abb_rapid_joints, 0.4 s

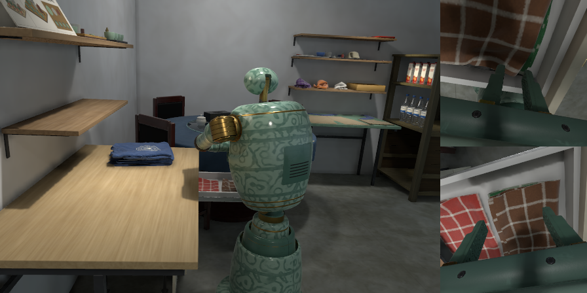R joints 85 43 -85 100 105 -98 -58, 525 -198 773, 3 4 -100, -57 -82 -5, 80. L joints 79 -11 -104 90 95 -95 100, 323 -132 701, -2 -3 -100, -56 -83 4, 26. Torso joints 219. Base. Camera -1005 1105 1397, 77 -59 -26, -60 -80 5
T_ROB_R: MoveAbsJ [84.8,42.5,-85.4,99.6,104.8,-98.0,-57.8], vmax, fine, tool0;
T_ROB_R: g_MoveTo 80.3;
T_ROB_L: MoveAbsJ [78.9,-10.8,-104.0,89.5,94.6,-95.2,99.7], vmax, fine, tool0;
T_ROB_L: g_MoveTo 26.0;
Set_torso [219.1];
Set_base [0.0,0.0,0.0];

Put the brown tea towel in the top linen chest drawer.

T_ROB_L: MoveAbsJ [74.8,-9.6,-103.4,87.8,90.0,-90.1,95.0], vmax, fine, tool0;
T_ROB_L: g_MoveTo 32.0;
Set_base [0.1,-0.1,0.0];
